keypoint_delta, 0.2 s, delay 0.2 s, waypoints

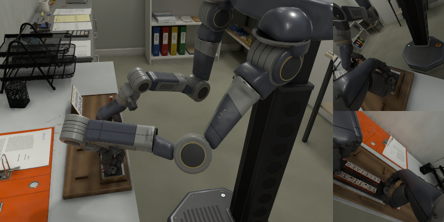R -186 656 867, 1 100 1, -99 1 -13, 27, tips 15 26 124, 24 67 125, 6 68 125, -10 40 65, -21 39 59. L -147 654 692, 0 100 0, -48 0 -88, 23, tips 16 -27 124, 23 -66 125, 6 -66 125, -10 -43 57, -22 -42 51. Base. Camera 1461, 2 54 84, 100 -4 0

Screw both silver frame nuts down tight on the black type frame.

R500500501496501520503500476t499500500i500499500m500500500r500500499l500500499 L500500500516501491481501510t500500500i499500500m500499500r500501502l500501502 B500500500
